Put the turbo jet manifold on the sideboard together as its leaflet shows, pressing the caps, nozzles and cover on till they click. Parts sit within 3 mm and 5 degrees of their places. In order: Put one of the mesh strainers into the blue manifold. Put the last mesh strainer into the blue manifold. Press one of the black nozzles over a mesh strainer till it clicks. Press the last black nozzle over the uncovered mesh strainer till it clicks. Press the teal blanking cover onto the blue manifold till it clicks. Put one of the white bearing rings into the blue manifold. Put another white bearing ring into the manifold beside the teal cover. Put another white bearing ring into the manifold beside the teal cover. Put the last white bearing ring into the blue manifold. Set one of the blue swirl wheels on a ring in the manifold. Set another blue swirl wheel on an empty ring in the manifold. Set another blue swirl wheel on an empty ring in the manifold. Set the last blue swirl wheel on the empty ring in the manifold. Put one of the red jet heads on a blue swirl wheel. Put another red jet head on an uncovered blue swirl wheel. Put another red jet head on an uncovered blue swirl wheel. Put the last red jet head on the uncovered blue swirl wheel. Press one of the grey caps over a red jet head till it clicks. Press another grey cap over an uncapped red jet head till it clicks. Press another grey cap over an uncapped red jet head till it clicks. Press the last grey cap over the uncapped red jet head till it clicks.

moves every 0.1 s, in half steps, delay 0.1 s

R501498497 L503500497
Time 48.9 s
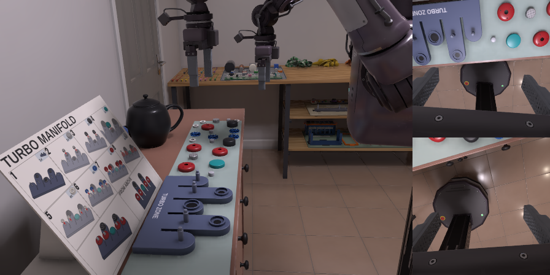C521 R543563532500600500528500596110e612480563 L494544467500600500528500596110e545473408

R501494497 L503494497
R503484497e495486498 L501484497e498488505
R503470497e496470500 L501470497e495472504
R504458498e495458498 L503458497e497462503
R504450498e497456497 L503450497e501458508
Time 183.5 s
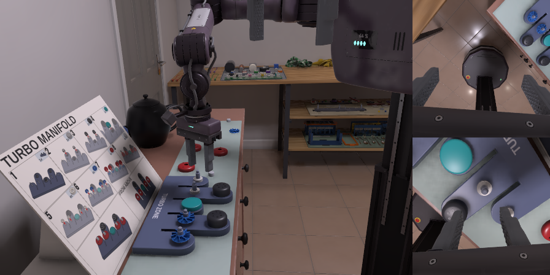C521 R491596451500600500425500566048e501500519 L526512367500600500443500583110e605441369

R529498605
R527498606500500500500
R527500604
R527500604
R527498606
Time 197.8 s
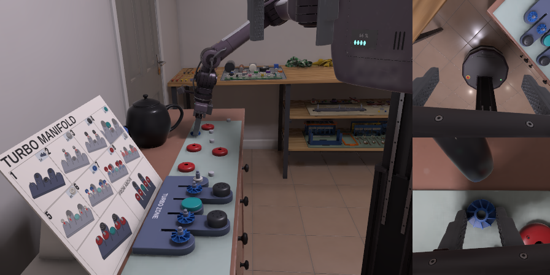C521 R481613566476597500502500600038e561504567 L526512367500600500443500582110e605441369

R509416449500480500500e525488502 Le495502504
R507434423500478500500e508492499
R507460404500478500500
R506480391500476500500
R507492388500476500500
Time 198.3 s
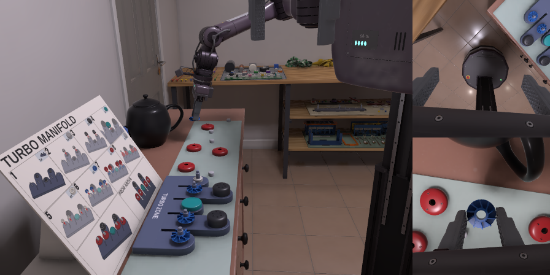C521 R483595550476597497486500599038e567501568 L527512367500600500443500582110e605441370

R509498388499476498500
R510498391500476500500e453510496
R510498391498476501500e450512491
R510498389498478501500e440508486
R510498391500478500500e429506482
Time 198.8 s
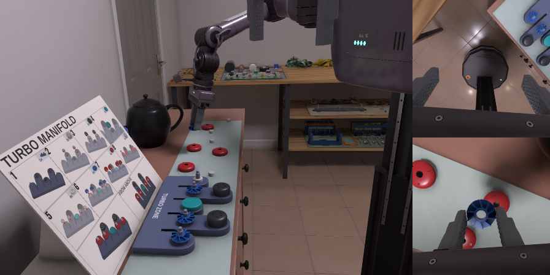C521 R484594520477597491463500593038e557502567 L526512367500600500443500583110e605441369

R510498389500476500500e422504475
R510498389500476500500e417506468
R510498389500476500500
R510498391498478501500
R510498391498478501500
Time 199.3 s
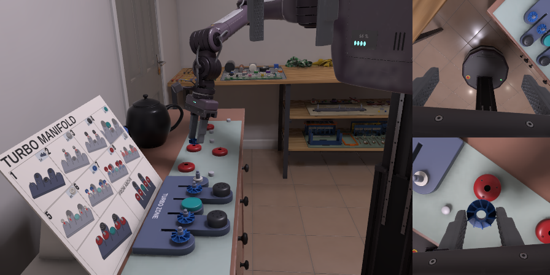C521 R486594486480597486442500581038e531503556 L526512367500600500443500583110e605441370

R511498402500476500500
R510500415500476500500
R507502439500480500500
R504502459500484500500
R505500481498490501500
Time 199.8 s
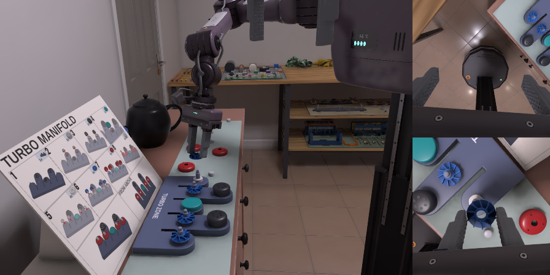C521 R487595464483597483427500569038e517504545 L526512367500600500443500582110e605441370

hold
R503496503500500500500
R503498501
hold
hold
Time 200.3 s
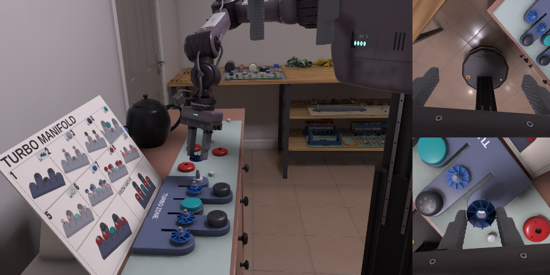C521 R488595462484597482424500565038e516505543 L526512368500600500443500583110e605441370

hold
hold
hold
hold
R504518500
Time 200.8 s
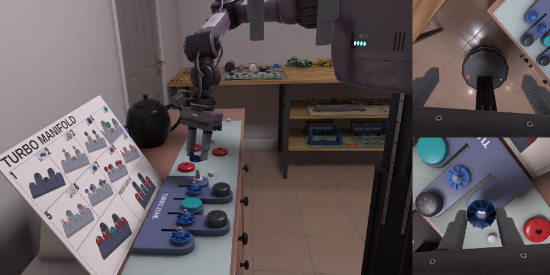C521 R488595462484597482424500566038e516505543 L526512367500600500443500583110e605441370

R504538500
R503538501
R502530499e490500491
R504520498
R502514499
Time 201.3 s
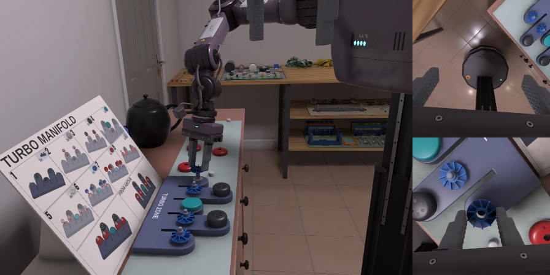C521 R488604462484597482424500566038e514506541 L526512367500600500443500582110e605441369

R504512500
R504512500
R503516501
R502516499500500500510
R502510499
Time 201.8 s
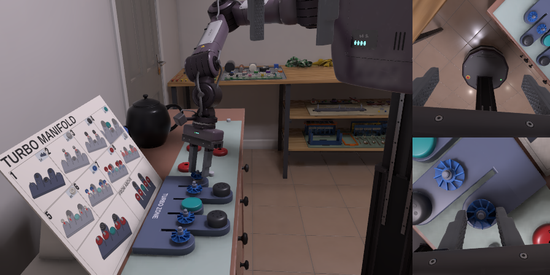C521 R488608462484597482424500566038e514507540 L526512367500600500443500582110e605441369

hold
R504498500
hold
hold
hold
hold
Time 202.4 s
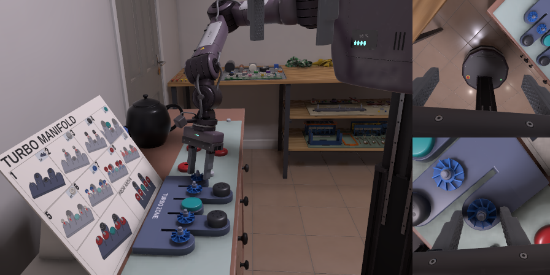C521 R488609462484597482424500566048e513507540 L526512367500600500443500583110e605441369

R503466501
R499438509502500499511
R489436540508500494500
R475450574512500488518
R466474593516500487500
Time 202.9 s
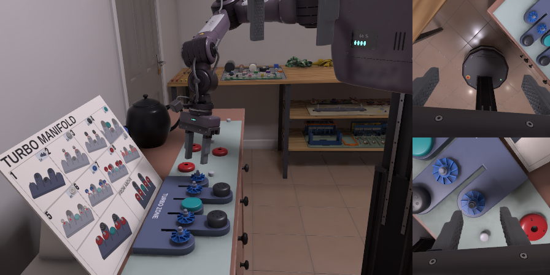C521 R485597471489598487424500565058e518504545 L526512367500600500443500582110e605441369

R465500597516500487500
R471530584516500487500
R480550565514500487500
R491548534510500493500
R500536511
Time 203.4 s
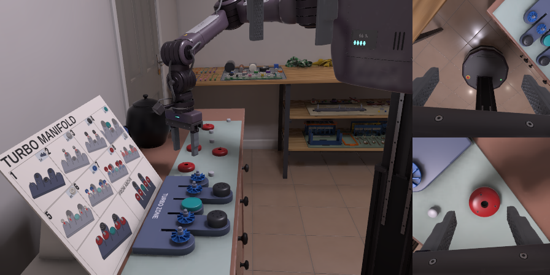C521 R477604490500600499424501566066e519505546 L526512368500600500443500583110e605441369

R504518500
R504504500500500500500
hold
hold
R502520499
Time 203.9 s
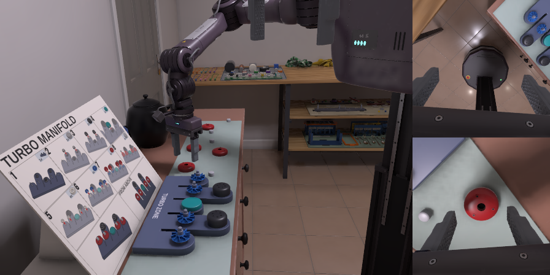C521 R477608491500600500424500565066e517506544 L526512367500600500443500583110e605441369

R501540497
R502538499e483506481
R502526499e487500486
R504510498
hold
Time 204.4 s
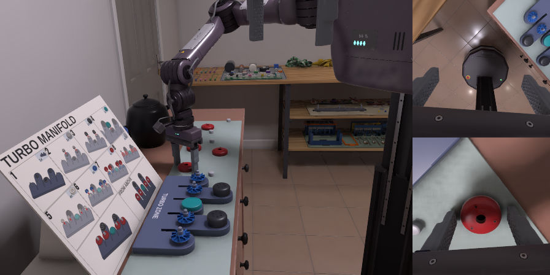C521 R477616491500600500424500565066e515507542 L526512367500600500443500583110e605441369

R503498501
R503498501500500500482
hold
R502498499
hold
hold
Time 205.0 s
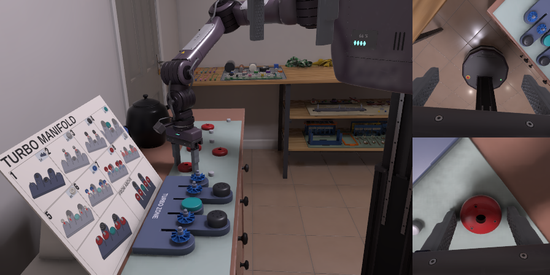C521 R477616491500600500424500565066e515507541 L526512367500600500443500583110e605441369

hold
hold
hold
R504470498500500500495
R504440494
R504422474
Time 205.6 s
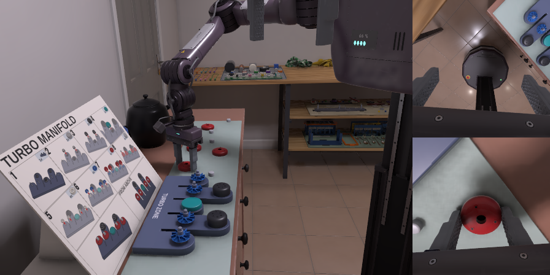C521 R477612490500600500424500565052e516505543 L526512367500600500443500583110e605441369

R506422452
R505442426
R506464406
R506482397
R506494397e450496417
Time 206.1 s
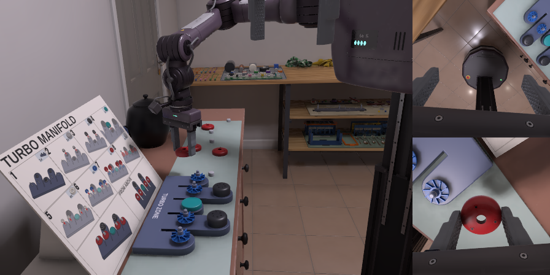C521 R478597472500600500424500565052e508504532 L526512367500600500443500582110e605441369

R509498398
R509496398
R509498398
R509498398e474494402
R508498397e479476394
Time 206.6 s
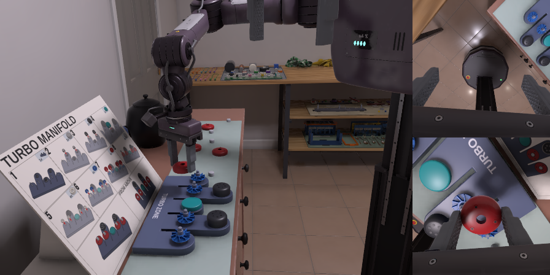C521 R479597444501600500424500566052e498504508 L526512367500600500443500582110e605441370

R506496397e488476390 Le491502499
R506498397e498490392
R507500399
R508502401
R509508403
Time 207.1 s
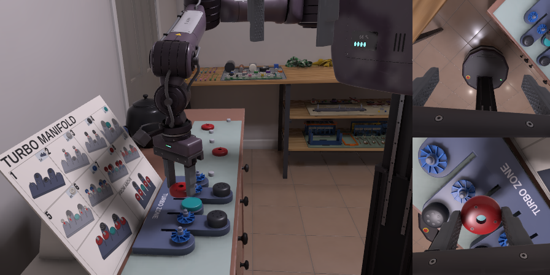C521 R480597415501600500424500565052e498501480 L526512367500600500444500583110e605441370

R507518414
R506528432
R504530459
R503526486
R503514501
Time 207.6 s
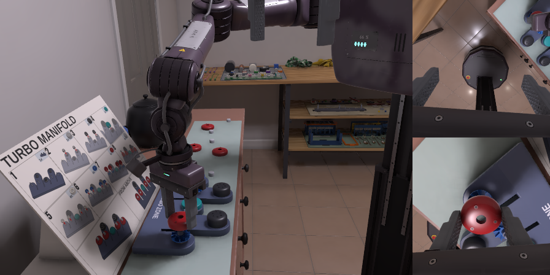C521 R481603397500600500424500565052e503507463 L526512367500600500443500583110e605441370

R502504504
hold
hold
hold
hold
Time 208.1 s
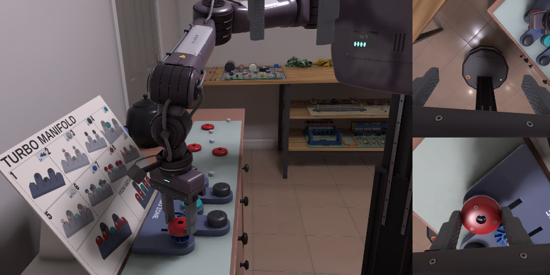C521 R481605397500600500424500565052e503508463 L526512367500600500444500583110e605441370

R503498503
hold
hold
hold
hold
R500500500
